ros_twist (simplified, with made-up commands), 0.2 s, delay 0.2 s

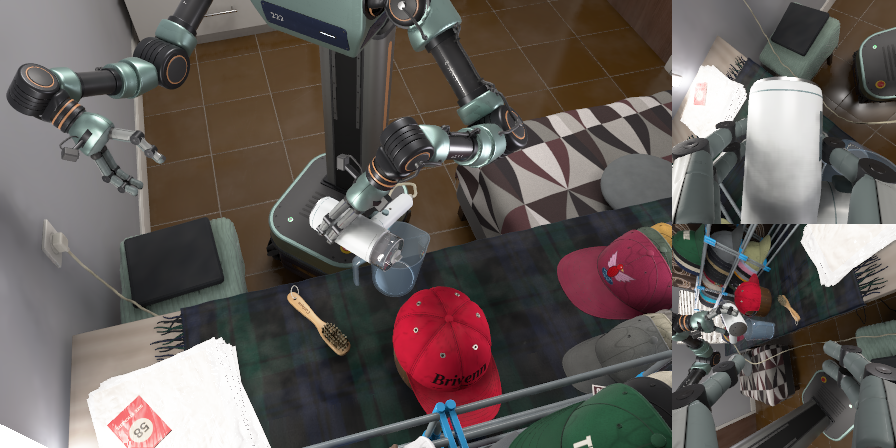R 619 -52 1039, -12 77 -62, 41 -53 -74, 86, tips 0 -52 146, 12 51 147, -12 51 147. L 497 313 967, 32 -37 -87, -91 13 -39, 60, tips 0 39 145, 12 -40 146, -12 -37 146. Camera 997 629 1828, -48 -31 -82, -52 86 -2

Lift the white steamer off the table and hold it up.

right_twist: {linear: {x: 0.013, y: 0.036, z: -0.002}, angular: {x: -0.04, y: -0.09, z: -0.13}}
right_gripper: {position: 0.086}
right_thumb: {thumb_x: 0.000, thumb_y: 0.000, thumb_z: 0.000}
right_index: {index_x: 0.000, index_y: 0.000, index_z: 0.000}
right_middle: {middle_x: 0.000, middle_y: 0.000, middle_z: 0.000}
left_twist: {linear: {x: -0.068, y: -0.201, z: 0.004}, angular: {x: -0.19, y: -0.22, z: -0.60}}
left_gripper: {position: 0.045}
left_thumb: {thumb_x: 0.000, thumb_y: 0.000, thumb_z: 0.000}
left_index: {index_x: 0.000, index_y: 0.000, index_z: 0.000}
left_middle: {middle_x: 0.000, middle_y: 0.000, middle_z: 0.000}
